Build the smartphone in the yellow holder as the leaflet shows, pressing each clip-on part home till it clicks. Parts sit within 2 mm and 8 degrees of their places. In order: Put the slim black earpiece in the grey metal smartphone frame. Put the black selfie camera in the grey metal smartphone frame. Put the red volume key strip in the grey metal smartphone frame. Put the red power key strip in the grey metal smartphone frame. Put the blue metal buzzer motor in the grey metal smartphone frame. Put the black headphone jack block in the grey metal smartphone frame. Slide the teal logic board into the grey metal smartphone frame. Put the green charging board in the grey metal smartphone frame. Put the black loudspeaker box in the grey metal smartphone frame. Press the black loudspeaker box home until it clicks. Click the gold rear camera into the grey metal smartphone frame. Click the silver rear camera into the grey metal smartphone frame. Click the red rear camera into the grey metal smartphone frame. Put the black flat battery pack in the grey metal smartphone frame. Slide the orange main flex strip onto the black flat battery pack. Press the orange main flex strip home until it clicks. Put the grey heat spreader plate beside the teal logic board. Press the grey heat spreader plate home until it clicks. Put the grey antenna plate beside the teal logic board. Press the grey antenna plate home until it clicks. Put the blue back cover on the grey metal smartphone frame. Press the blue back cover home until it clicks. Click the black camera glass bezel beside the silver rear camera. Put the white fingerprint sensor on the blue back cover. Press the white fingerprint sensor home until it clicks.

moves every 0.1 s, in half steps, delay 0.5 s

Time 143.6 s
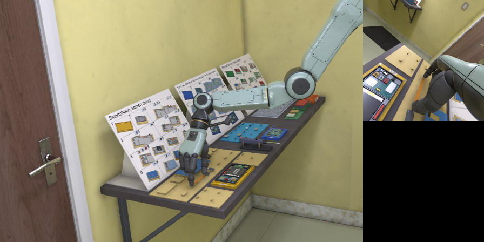C517 R501651595501600499450500414051t519509649i520604650m508553590r487548580e595579609

Rt500506499i500496500m500499496r500500497
R501502502498500501500r500500496
Rm500500496r500500496
Rm500500496r500500497
Rm500500496r500500497
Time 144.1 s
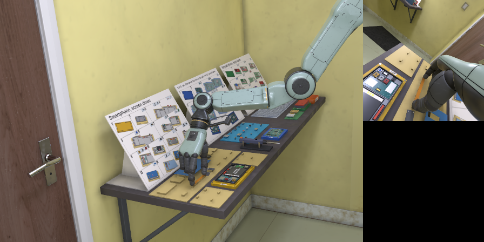C517 R501651595501600499450500414048t519510649i520601650m508553590r487548580e595579609

hold
R502496501m500501497r500501498
R505490503
R518486505
